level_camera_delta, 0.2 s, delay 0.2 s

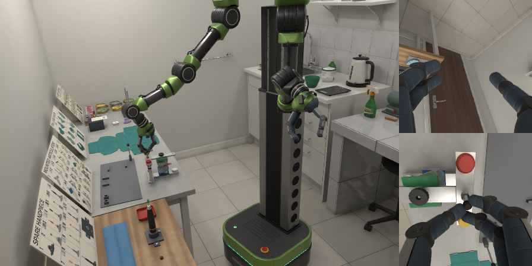R -335 740 1524, -9 100 -2, -93 -9 -36, 0, tips 0 -8 144, 12 13 146, -12 0 144. L 333 477 1015, -7 79 -61, 81 -31 -50, 67, tips 0 42 145, 12 -42 147, -12 -41 147. Base. Camera 1705, -3 40 92, 100 8 0

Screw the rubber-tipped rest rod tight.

R505500496499622500500t500509495i500490497m500497498 L500500500500500500501t500500500i500500500m500500500 B500500500
